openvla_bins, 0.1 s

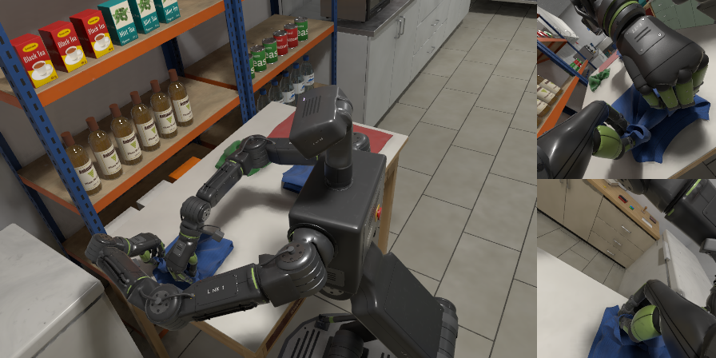R -234 296 1244, 13 74 66, -64 57 -51, 0, tips 14 38 123, 21 50 125, 2 48 125, -13 47 121, -28 49 109. L -343 255 1304, 17 68 72, -59 65 -48, 1, tips 16 -39 125, 22 -55 126, 4 -56 125, -13 -49 121, -28 -51 109. Base. Camera 1872, -10 -76 -64

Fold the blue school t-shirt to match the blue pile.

128 130 129 131 130 126 0 128 128 128 128 128 128 128 128 128 128 128 128 128 128 128 128 130 129 131 128 124 0 128 128 128 128 128 128 128 128 128 128 128 128 128 128 128 128 128 128
